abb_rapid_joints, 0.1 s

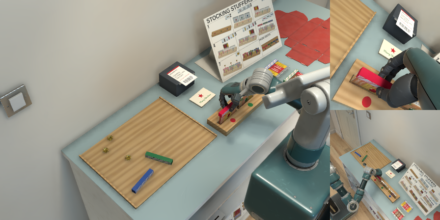R joints -1 52 7 127 44 -83 28, 448 -305 86, 0 2 -100, 100 -5 0, 11, tips 14 33 124, 23 59 125, 6 60 124, -10 43 56, -22 42 51. Torso joints 718. Base. Camera -89 588 1149, 48 -49 -73, -72 -69 -2
MoveAbsJ [-1.2,52.4,7.1,127.4,43.6,-82.9,28.0], vmax, fine, tool0;
g_MoveTo 10.8;
Set_thumb [14.4,33.4,124.0];
Set_index [22.9,58.9,125.3];
Set_middle [6.0,59.7,124.3];
Set_ring [-10.0,43.1,55.9];
Set_little [-21.7,41.6,51.4];
Set_torso [718.5];
Set_base [0.0,0.0,0.0];

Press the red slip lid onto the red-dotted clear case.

MoveAbsJ [-0.9,52.6,7.1,127.6,44.0,-83.5,28.2], vmax, fine, tool0;
g_MoveTo 0.0;
Set_thumb [18.1,61.8,112.0];
Set_index [20.7,44.0,119.4];
Set_middle [5.4,47.8,118.6];
Set_ring [-10.3,42.6,56.0];
Set_little [-21.2,41.1,51.8];
Set_base [0.1,0.0,0.0];
